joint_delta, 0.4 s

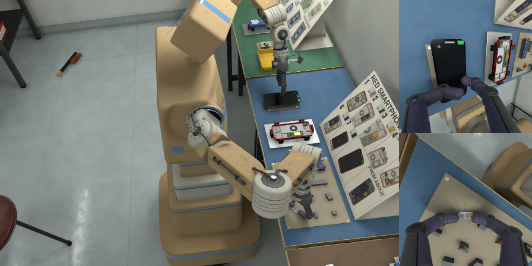R joints 128 63 -134 125 -71 5 26, 307 -395 5, 0 0 -100, -52 86 0, 20, tips 0 -20 129, 0 17 130. L joints 112 36 -107 116 -49 14 -95, 371 104 72, 0 -47 -88, 0 -88 47, 0, tips 0 0 146, 0 -11 109. Torso joints 374. Base. Camera 24 -1007 1201, -1 64 -77, 99 -9 -9

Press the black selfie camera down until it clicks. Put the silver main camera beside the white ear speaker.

R536499518509468538506485t500505498i500492497 Li500500500 B500500500
